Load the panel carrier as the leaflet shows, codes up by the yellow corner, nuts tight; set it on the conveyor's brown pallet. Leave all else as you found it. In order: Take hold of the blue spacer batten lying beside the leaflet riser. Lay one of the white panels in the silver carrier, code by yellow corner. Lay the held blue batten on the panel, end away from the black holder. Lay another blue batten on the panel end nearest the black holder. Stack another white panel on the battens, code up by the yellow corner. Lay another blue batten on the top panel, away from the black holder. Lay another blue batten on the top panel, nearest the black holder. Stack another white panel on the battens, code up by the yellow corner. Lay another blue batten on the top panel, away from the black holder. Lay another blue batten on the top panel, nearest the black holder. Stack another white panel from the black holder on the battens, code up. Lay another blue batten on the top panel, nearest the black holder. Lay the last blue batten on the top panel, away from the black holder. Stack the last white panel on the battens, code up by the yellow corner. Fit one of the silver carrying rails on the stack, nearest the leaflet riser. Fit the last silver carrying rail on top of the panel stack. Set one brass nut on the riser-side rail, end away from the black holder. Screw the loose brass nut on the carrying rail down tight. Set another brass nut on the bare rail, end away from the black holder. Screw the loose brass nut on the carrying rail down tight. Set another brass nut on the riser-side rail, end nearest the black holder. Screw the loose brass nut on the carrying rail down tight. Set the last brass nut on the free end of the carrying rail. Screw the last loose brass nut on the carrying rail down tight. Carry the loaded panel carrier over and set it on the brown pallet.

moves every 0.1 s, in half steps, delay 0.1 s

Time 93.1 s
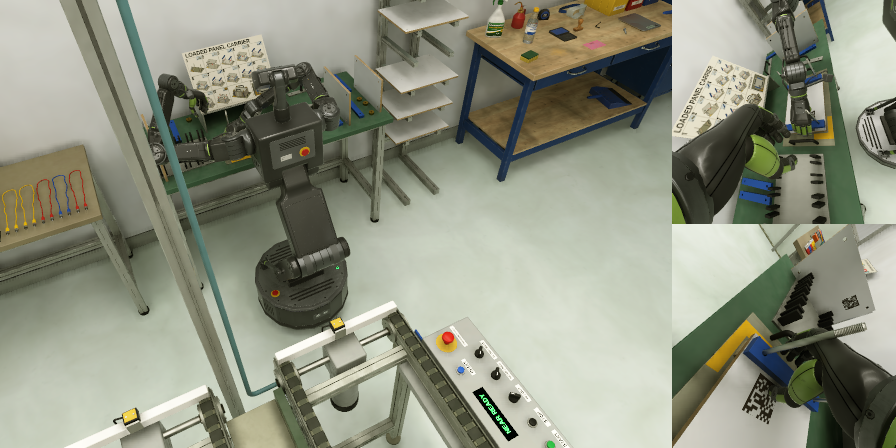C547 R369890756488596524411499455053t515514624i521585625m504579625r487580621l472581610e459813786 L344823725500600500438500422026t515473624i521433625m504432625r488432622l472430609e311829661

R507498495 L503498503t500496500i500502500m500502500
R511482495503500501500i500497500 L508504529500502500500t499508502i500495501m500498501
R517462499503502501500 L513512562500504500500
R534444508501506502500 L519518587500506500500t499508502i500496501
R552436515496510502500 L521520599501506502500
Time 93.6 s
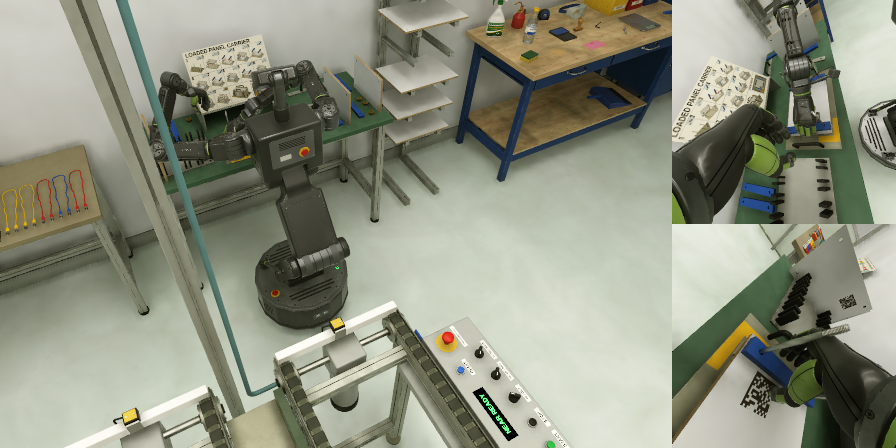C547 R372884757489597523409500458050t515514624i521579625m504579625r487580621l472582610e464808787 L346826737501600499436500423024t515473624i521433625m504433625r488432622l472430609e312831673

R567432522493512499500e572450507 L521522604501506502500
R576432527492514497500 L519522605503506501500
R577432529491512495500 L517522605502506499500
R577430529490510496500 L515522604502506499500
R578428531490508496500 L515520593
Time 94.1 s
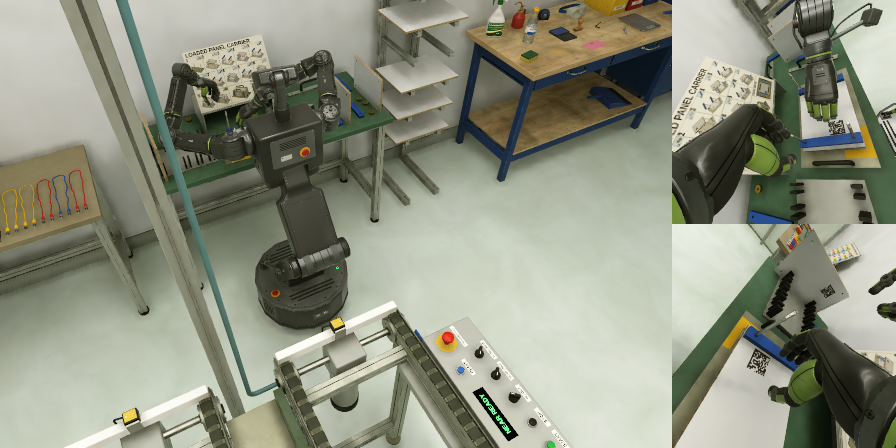C547 R392866763494598516405499468050t515514624i521579625m504579625r487580621l472582610e487797788 L350832766501600499431500428026t515474625i521433626m504433625r488432622l472430609e319833696

R578428531490506496500 L513516575503504501500
R579428528490504498500e591492484 L509508542
R578428526492504497500
R576426527491504495500
R576428527490504496500
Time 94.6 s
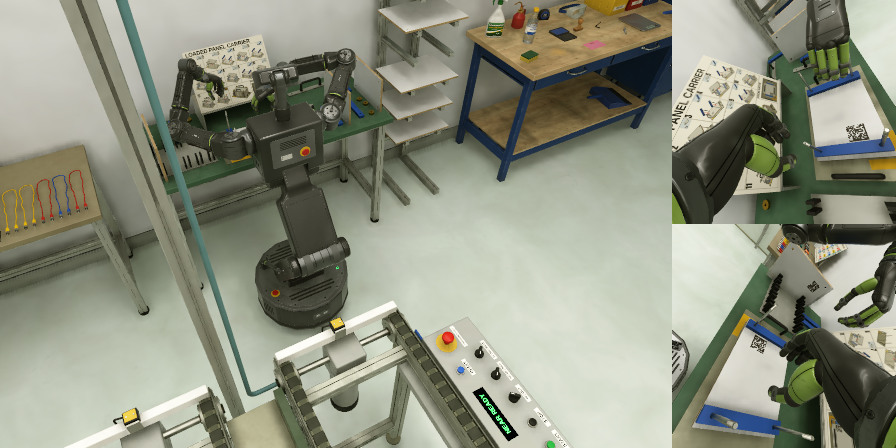C547 R413847771497600508404499473050t515514624i521579625m504579625r487580621l472582610e512796783 L352835776500600500430500429026t515474625i521433626m504433625r488432622l472430609e322832703

R577428529490506496500
R579432528491506495500
R587440527492508497500e566506466
R594450524495510498500
R599460520497514499500 L501498497
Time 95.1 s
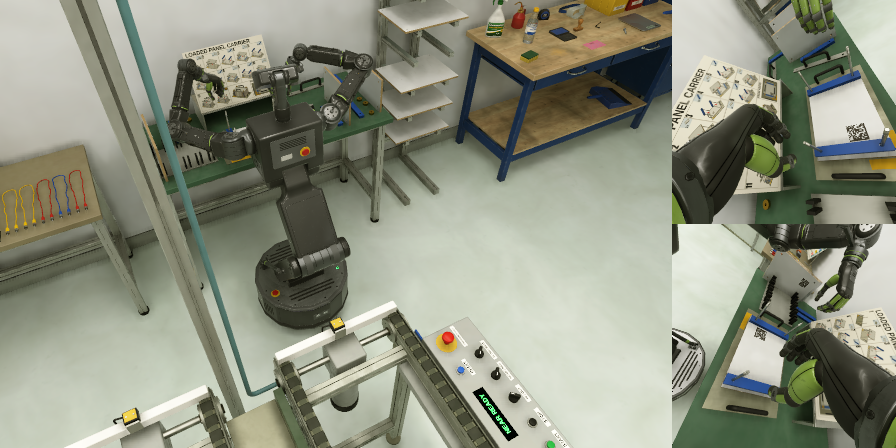C547 R435831778499600501402500480050t515514624i521579625m504580625r487580621l472582610e531799775 L352835776501600500430501429026t515474625i521433626m504433625r488432622l472430609e322832703

R601466519499516498500
R601472519499516498500
R599472520499516498500
R587476516499514498500
R570478512499510498500
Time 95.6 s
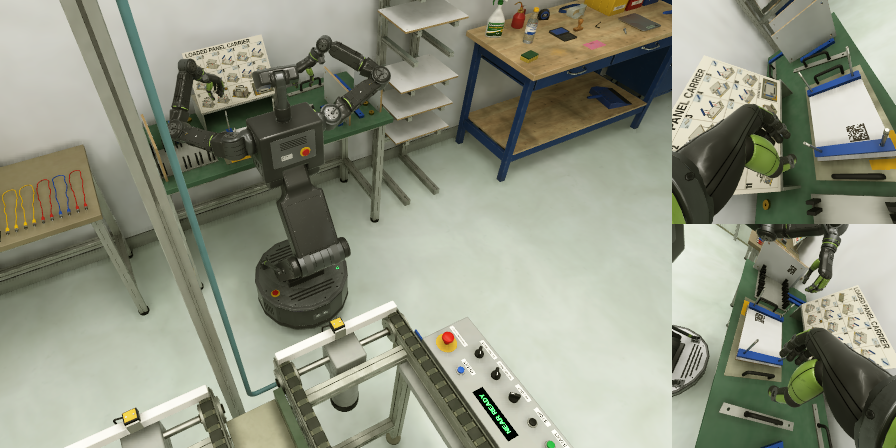C547 R461824784499600500400499494050t515514624i521579625m504580625r487580621l472582610e547809763 L352835776501600500430501429026t515474625i521433626m504433625r488432622l472430609e322832703

R540486507499506498500
hold
hold
R498498496
hold
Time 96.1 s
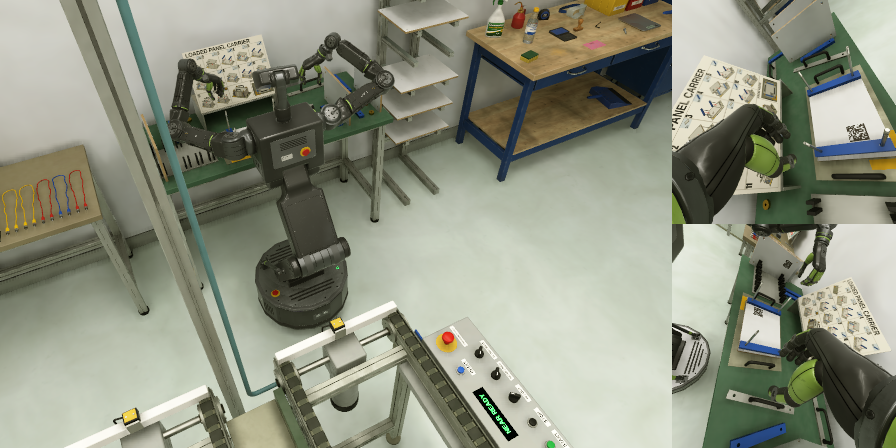C547 R466823785500600500400500497050t515514624i521579625m504580625r487580621l472582610e549810761 L352835776501600500430501429026t515474625i521433626m504433625r488432622l472430609e322832703

hold
L498498496
R496498495 L496498495
hold
L497498497
hold
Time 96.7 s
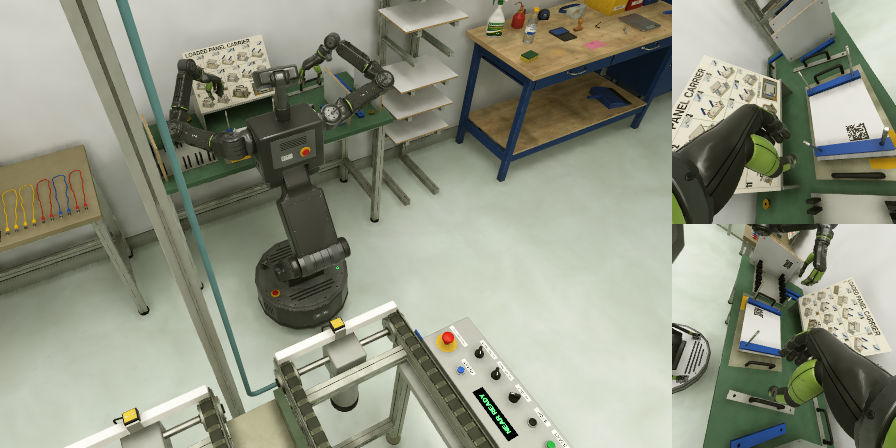C547 R466822784500600500400500497050t515514624i521579625m504580625r487580621l472582610e549810761 L352835776501600500430501429026t515474625i521433626m504433625r488432622l472430609e322832703

R501496497
B500499500
B499494498
B498487495
B497479492
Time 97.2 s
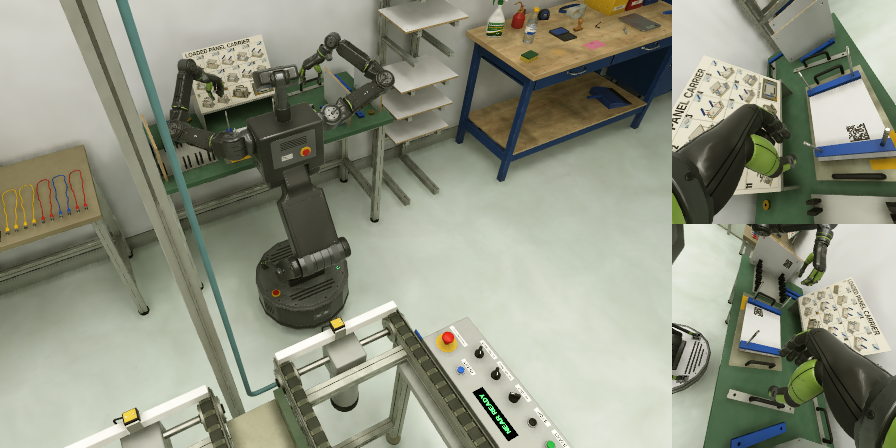C547 R468822785501600500400501497050t515514624i521579625m504580625r487580621l472582610e552810761 L354835777501600500429501429026t515474625i521433626m504433625r488432622l472430609e325832705

B496471489
B494464487
B493457484
B492452482
B491448481
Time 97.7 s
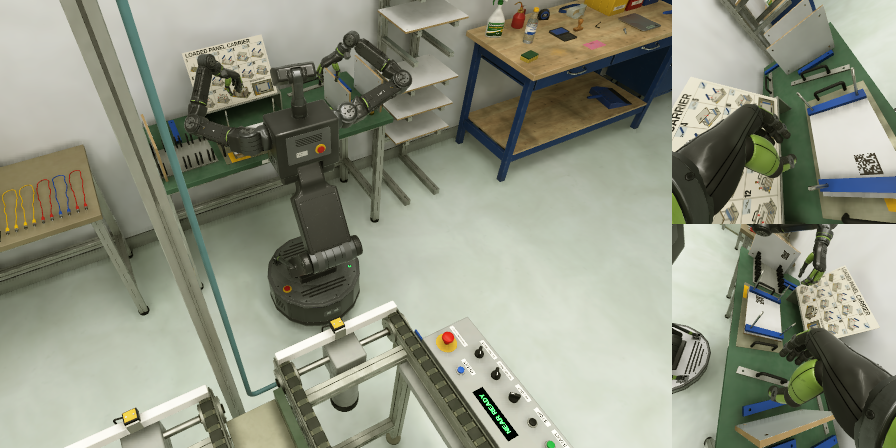C547 R494822790500600500400500503050t515514624i521579625m504580625r487580621l472582610e577810761 L380835788501600500426501433026t515474625i521433626m504433625r488432622l472430609e346832717

B491445480
B490442478
B490439477
B490437477
B490438477
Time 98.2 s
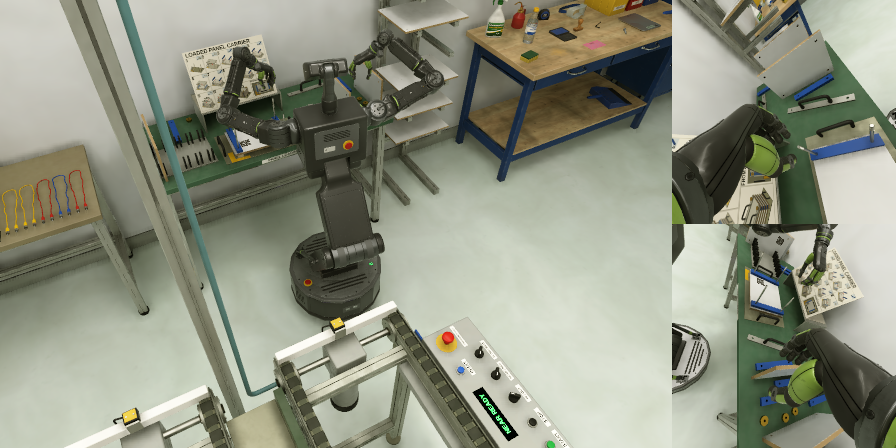C547 R535822794500600500401500511050t515514624i521579625m504580625r487580621l472582610e614810759 L420835802501600500420501439026t515474625i521433626m504433625r488432622l472430609e381832734

B489440477
B490442478
B491445480
B492449481
B492455483
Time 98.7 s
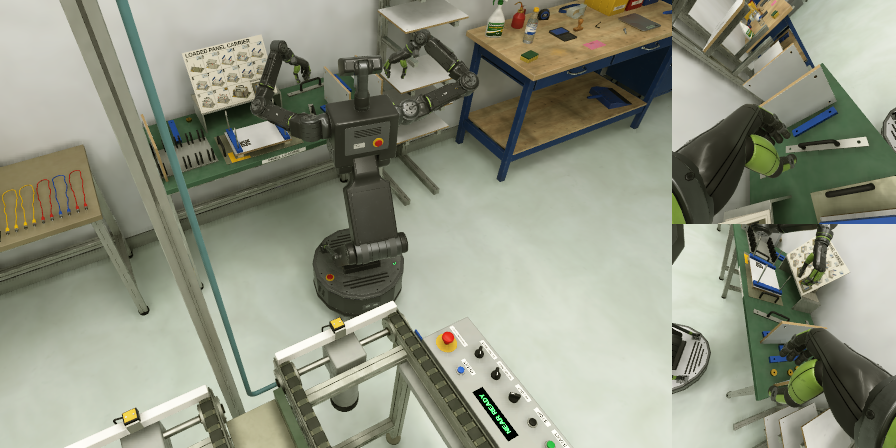C547 R574822795500600500402500519050t515514624i521579625m504580625r487580621l472582610e650810754 L461835812500600500416500446026t515474625i521433626m504433625r488432622l472430609e416832748

B493460485
B495467488
B496473490
R495498498 B497481493
B498489496
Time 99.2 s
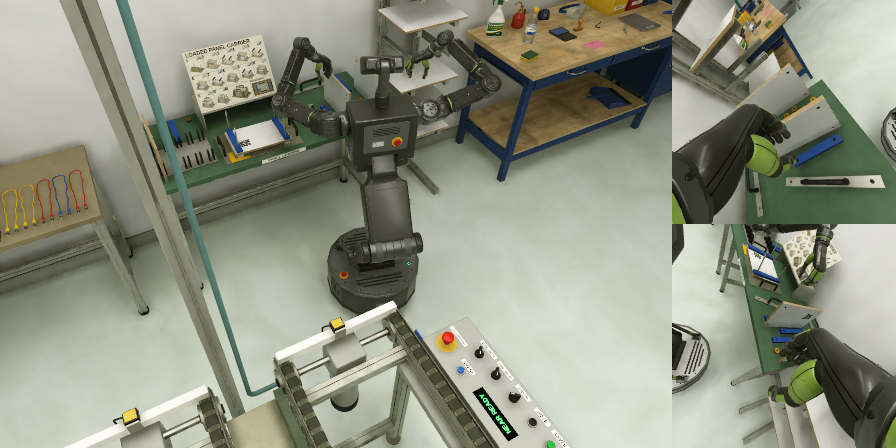C547 R596822794500600500403500523050t515514624i521579625m504580625r487580621l472582610e670810750 L483835817500600500413500450026t515474625i521433626m504433625r488432622l472430609e435832754

hold
hold
hold
hold
hold
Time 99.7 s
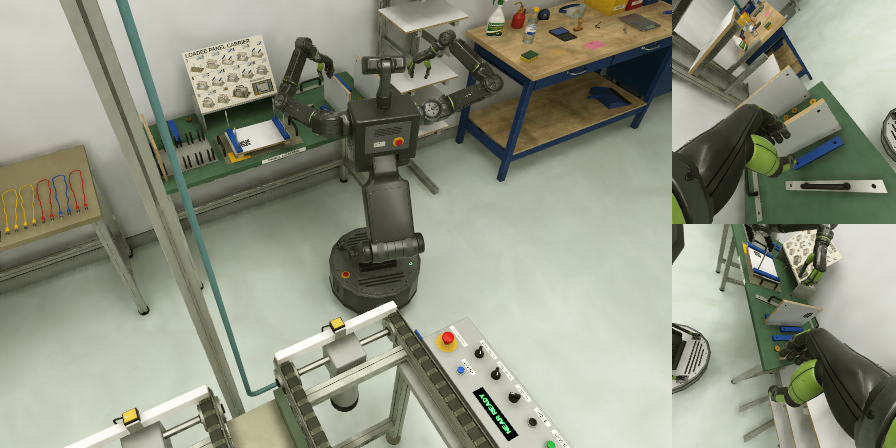C547 R596822794500600500403500523050t515514624i521579625m504580625r487580621l472582610e671810750 L484835817501600500413501450026t515474625i521433626m504433625r488432622l472430609e436832754

hold
hold
hold
L510504520500502500500
L524508542500504500500
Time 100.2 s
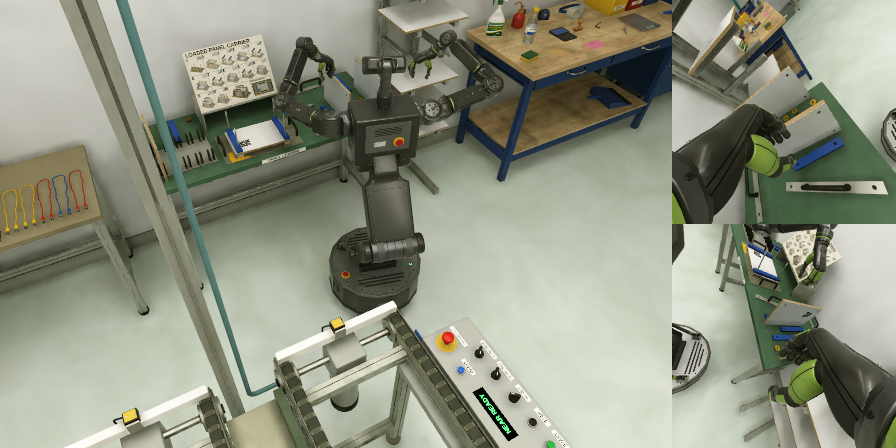C547 R596822794500600500403500524050t515514624i521579625m504580625r487580621l472582610e671810749 L485835818501600500413501451026t515474625i521433626m504433625r488432622l472430609e438832755

L533514558500504500500
L535516568500504500500
L533518569501504502500
L528520562503504501500
L519526546
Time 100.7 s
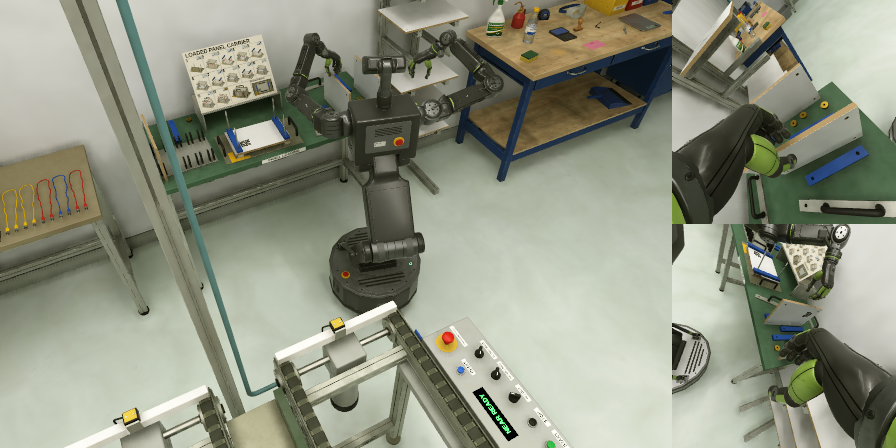C547 R597822794500600500403500524050t515514624i521579625m504580625r487580621l472582610e671810749 L494840836500600499411500454026t515474625i521433626m504433625r488432622l472430609e452828766

L511528528502502499500
L503518512
hold
L498498496
hold
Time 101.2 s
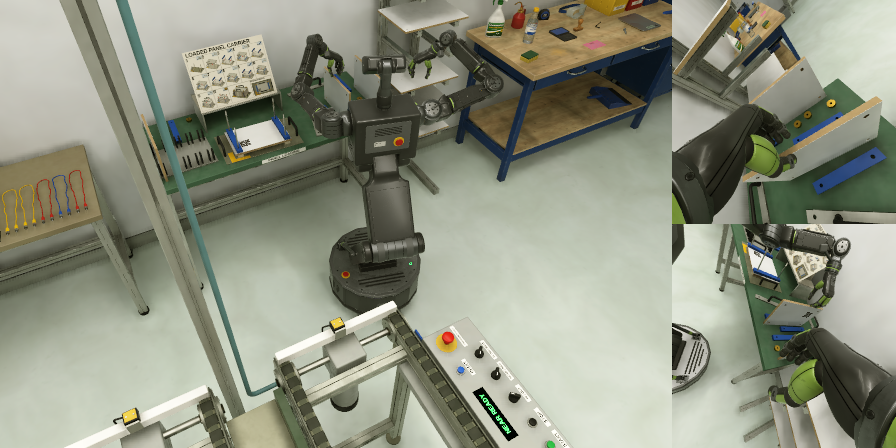C547 R597822794500600500403500523050t515514624i521579625m504580625r487580621l472582610e671810749 L496844840500600500411500455026t515474625i521433626m504433625r488432622l472430609e455829768

L498502496t500501500i500499500m500499500r500499500l500499500
L498522496
L500544496
L500552494500502500500
L498550494
